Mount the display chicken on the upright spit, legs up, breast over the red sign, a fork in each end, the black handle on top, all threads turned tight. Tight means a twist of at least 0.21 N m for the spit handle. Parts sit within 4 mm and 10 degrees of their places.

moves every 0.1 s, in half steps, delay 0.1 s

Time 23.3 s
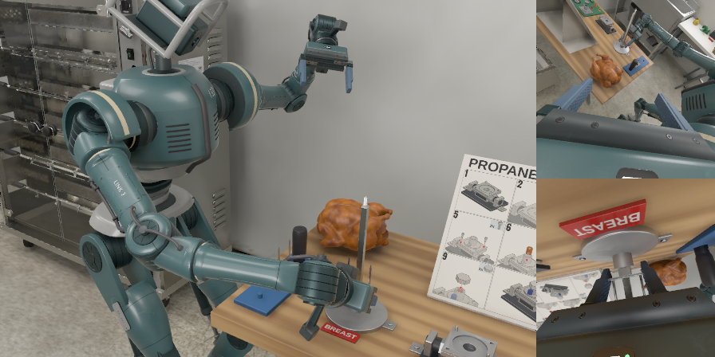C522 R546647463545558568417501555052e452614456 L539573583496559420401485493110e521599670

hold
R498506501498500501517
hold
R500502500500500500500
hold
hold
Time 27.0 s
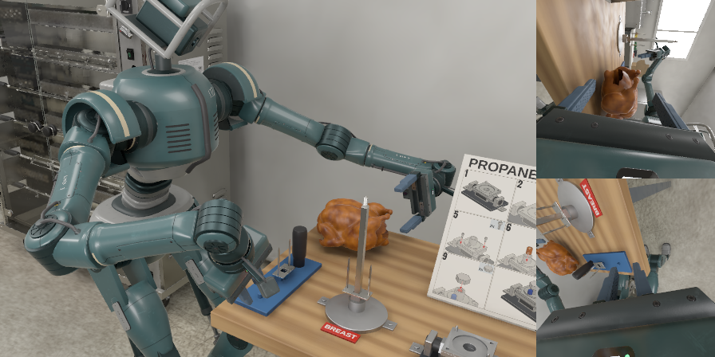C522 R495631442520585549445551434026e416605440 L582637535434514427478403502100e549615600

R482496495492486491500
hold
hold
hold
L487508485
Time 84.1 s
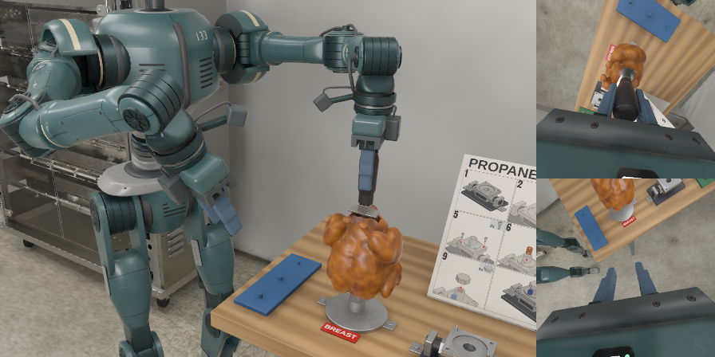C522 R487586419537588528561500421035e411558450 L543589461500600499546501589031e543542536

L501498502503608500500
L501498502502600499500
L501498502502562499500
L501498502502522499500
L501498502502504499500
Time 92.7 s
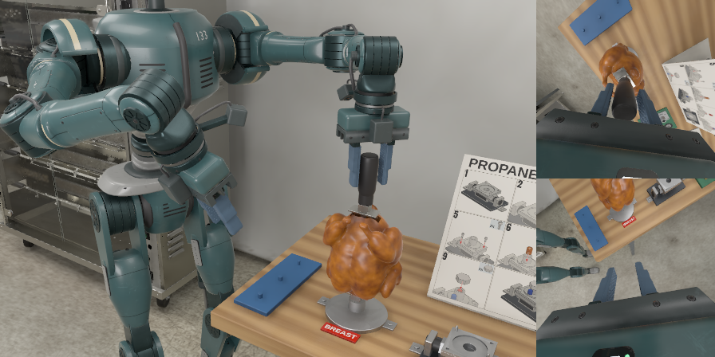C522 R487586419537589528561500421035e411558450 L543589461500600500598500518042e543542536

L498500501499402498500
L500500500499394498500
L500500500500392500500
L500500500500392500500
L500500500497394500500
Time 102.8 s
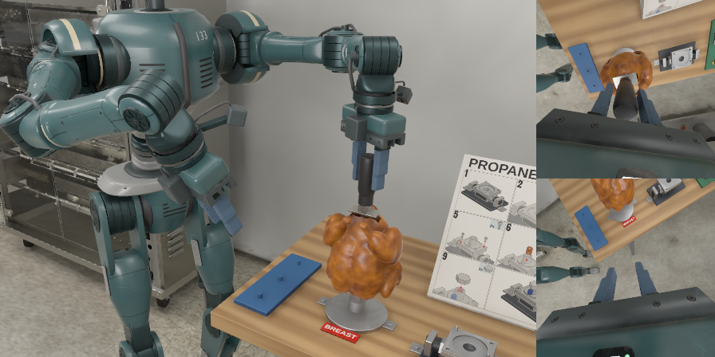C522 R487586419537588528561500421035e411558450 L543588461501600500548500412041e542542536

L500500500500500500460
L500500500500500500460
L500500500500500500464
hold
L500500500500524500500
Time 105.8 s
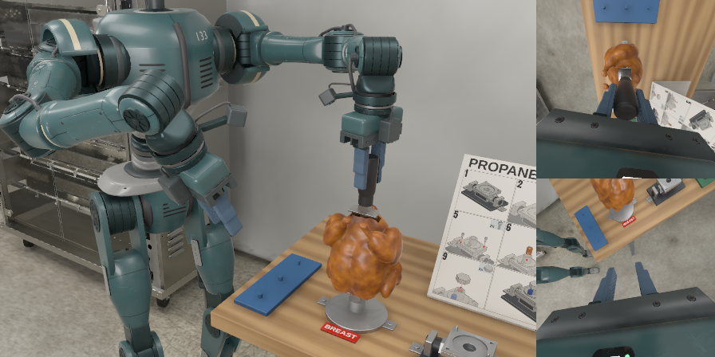C522 R487586419537588528561500421035e411558450 L543589461500600500574500567032e542542536

hold
L500498503500504500523
hold
L500500500
hold
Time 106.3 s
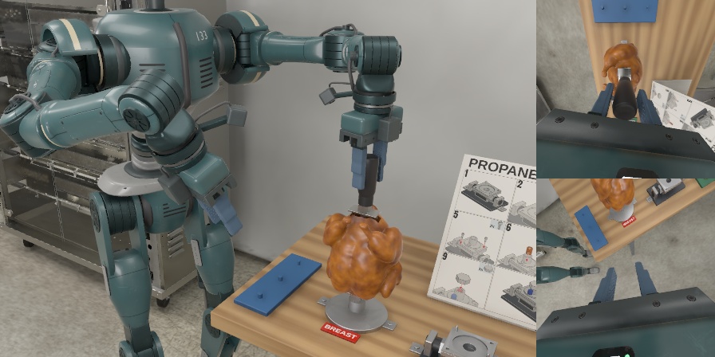C522 R487586419537588528561500421035e411558450 L543588461501600500576500566046e543542536

hold
hold
hold
hold
L500482500
L500460500
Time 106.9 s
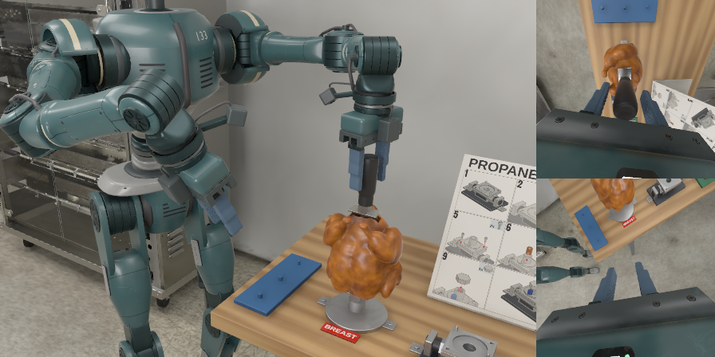C522 R487586419537589528561500421035e411558450 L543588461500600500576500565055e543542536

L498436501
L497422505
L497426530
L496440556
L498460574e551470567
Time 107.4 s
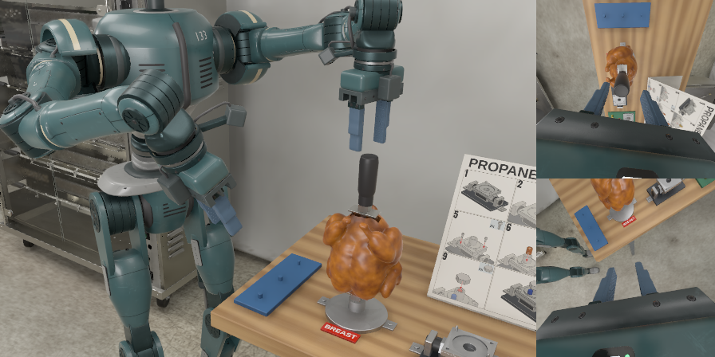C522 R487586419537588528561500421035e411558450 L543570465501600500576499565055e542534537

L498476576e548474570
L497486564e536480559
L497492542e520480541
L499496523e508486522
hold
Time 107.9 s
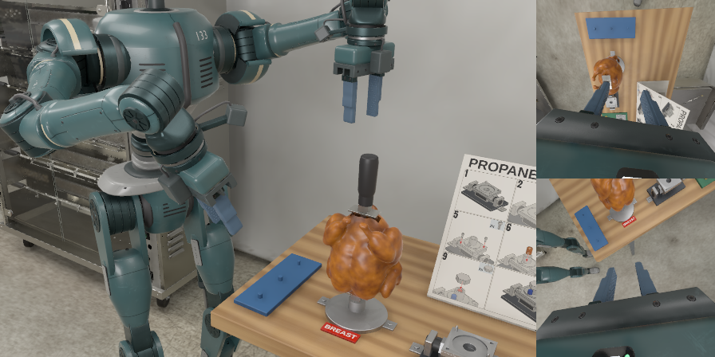C522 R487586419537588528561500421035e411558450 L542565482501600500576499565055e553527554

hold
hold
hold
hold
hold
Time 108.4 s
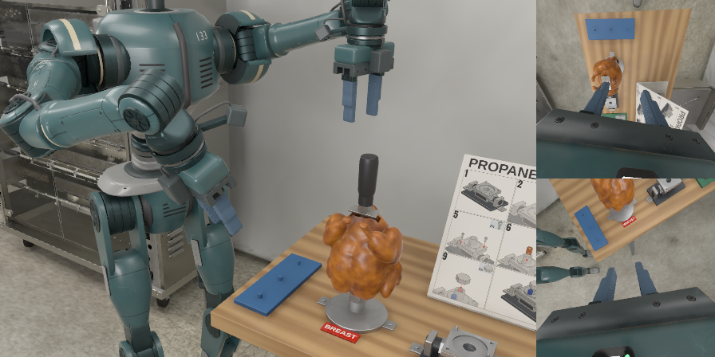C522 R487586419537588528561500421035e411558450 L542565482501600500576499565055e553527554

hold
hold
hold
hold
hold
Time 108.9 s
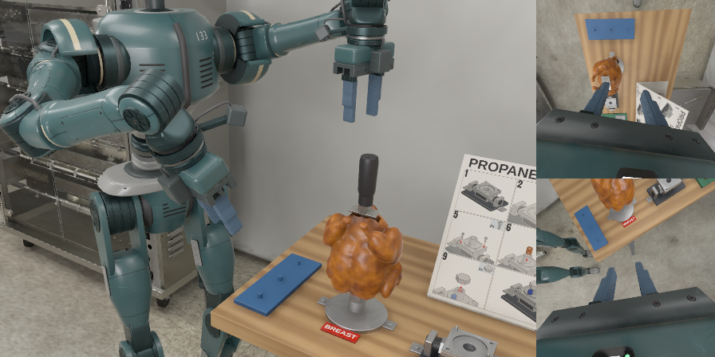C522 R487586419537588528561500421035e411558450 L542565482501600500576499565055e553527554

done
